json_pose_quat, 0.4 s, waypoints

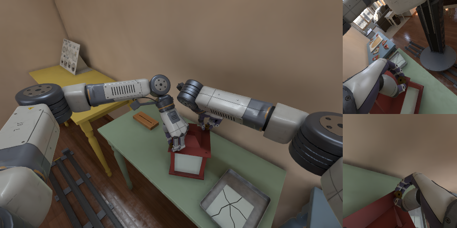R 614 58 971, 0 0 -100, 73 -69 0, 15, tips 15 31 124, 24 62 126, 6 61 124, -10 43 56, -22 41 51. L 468 157 970, 0 0 -100, 54 84 0, 16, tips 15 -31 124, 24 -63 125, 6 -62 125, -10 -43 55, -22 -41 50. Base. Camera 130 32 1406, 73 28 -62, 36 -93 0
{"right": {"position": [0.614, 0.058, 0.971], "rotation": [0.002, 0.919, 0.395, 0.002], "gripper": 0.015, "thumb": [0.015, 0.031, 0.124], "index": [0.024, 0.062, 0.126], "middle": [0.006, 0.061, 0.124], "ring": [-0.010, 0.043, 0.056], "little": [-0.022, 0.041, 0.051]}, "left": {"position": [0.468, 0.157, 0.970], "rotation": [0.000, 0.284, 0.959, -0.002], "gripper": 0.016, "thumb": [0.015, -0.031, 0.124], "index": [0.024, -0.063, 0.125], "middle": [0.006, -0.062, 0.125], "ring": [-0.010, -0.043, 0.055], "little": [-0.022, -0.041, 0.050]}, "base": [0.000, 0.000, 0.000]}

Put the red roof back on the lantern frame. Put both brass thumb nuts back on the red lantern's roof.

{"right": {"position": [0.615, 0.057, 0.970], "rotation": [0.002, 0.730, 0.683, -0.002], "gripper": 0.026, "thumb": [0.014, 0.025, 0.124], "index": [0.025, 0.069, 0.126], "middle": [0.006, 0.068, 0.125], "ring": [-0.010, 0.042, 0.057], "little": [-0.022, 0.041, 0.052]}, "left": {"position": [0.468, 0.157, 0.969], "rotation": [0.000, -0.055, 0.998, 0.001], "gripper": 0.026, "thumb": [0.015, -0.026, 0.124], "index": [0.024, -0.069, 0.125], "middle": [0.007, -0.067, 0.125], "ring": [-0.010, -0.042, 0.056]}}
